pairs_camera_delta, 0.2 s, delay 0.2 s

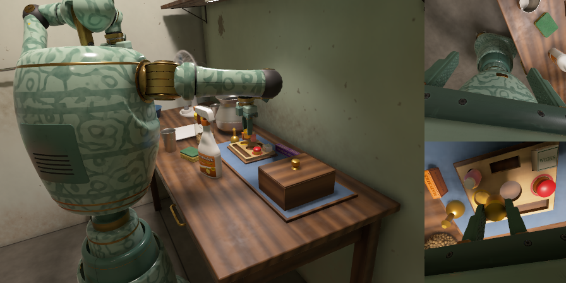R 153 -46 1258, 9 92 38, 34 34 -88, 31. L -358 -268 1156, 9 92 39, 95 4 -32, 110. Base. Camera 560, -9 -92 -39

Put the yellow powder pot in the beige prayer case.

R: position x=-16 y=+13 z=+31 rotation rx=+0.0 ry=-0.7 rz=-0.8 grip=-3 | L: position x=+0 y=+0 z=+0
